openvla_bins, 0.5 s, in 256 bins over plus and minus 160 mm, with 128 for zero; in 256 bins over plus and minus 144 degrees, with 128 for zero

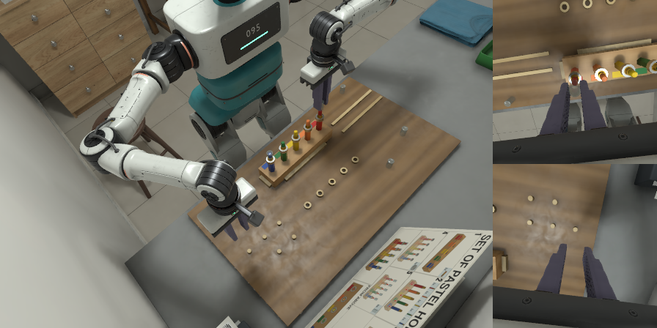R -19 165 843, 14 52 84, -73 63 -27, 28. L 222 -183 1008, 14 52 84, -74 62 -26, 18. Base. Camera 970, -14 -52 -84

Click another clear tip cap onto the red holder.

128 128 128 128 128 128 55 128 129 130 128 128 128 19 128 128 128
